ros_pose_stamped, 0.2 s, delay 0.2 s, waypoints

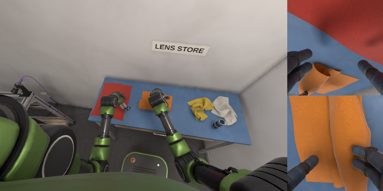R 546 -4 906, 19 0 -98, -98 -1 -19, 52, tips 0 -35 146, 12 34 147, -12 34 147. L 494 209 895, 21 -38 -90, 88 48 0, 72, tips 0 45 146, 12 -44 147, -12 -44 146. Base. Camera 100 12 1710, 51 9 -86, 17 -99 0
right_pose: {position: {x: 0.5460, y: -0.0039, z: 0.9056}, orientation: {x: -0.708, y: 0.700, z: -0.067, w: 0.069}}
right_gripper: {position: 0.0517}
right_thumb: {thumb_x: 0.0000, thumb_y: -0.0347, thumb_z: 0.1456}
right_index: {index_x: 0.0115, index_y: 0.0340, index_z: 0.1466}
right_middle: {middle_x: -0.0115, middle_y: 0.0341, middle_z: 0.1468}
left_pose: {position: {x: 0.4935, y: 0.2093, z: 0.8954}, orientation: {x: 0.497, y: 0.839, z: -0.115, w: 0.191}}
left_gripper: {position: 0.0715}
left_thumb: {thumb_x: 0.0000, thumb_y: 0.0450, thumb_z: 0.1455}
left_index: {index_x: 0.0115, index_y: -0.0437, index_z: 0.1466}
left_middle: {middle_x: -0.0115, middle_y: -0.0436, middle_z: 0.1464}
base: {forward: 0.0000, left: 0.0000, turn_left: 0.000}

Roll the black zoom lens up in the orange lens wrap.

right_pose: {position: {x: 0.5460, y: -0.0039, z: 0.9236}, orientation: {x: -0.693, y: 0.686, z: -0.156, w: 0.158}}
right_gripper: {position: 0.0423}
right_thumb: {thumb_x: 0.0000, thumb_y: -0.0294, thumb_z: 0.1448}
right_index: {index_x: 0.0115, index_y: 0.0303, index_z: 0.1461}
right_middle: {middle_x: -0.0115, middle_y: 0.0290, middle_z: 0.1460}
left_pose: {position: {x: 0.4937, y: 0.2090, z: 0.8961}, orientation: {x: 0.499, y: 0.838, z: -0.119, w: 0.187}}
left_gripper: {position: 0.0725}
left_thumb: {thumb_x: 0.0000, thumb_y: 0.0456, thumb_z: 0.1455}
left_index: {index_x: 0.0115, index_y: -0.0441, index_z: 0.1466}
left_middle: {middle_x: -0.0115, middle_y: -0.0440, middle_z: 0.1464}
base: {forward: 0.0005, left: 0.0006, turn_left: 0.000}
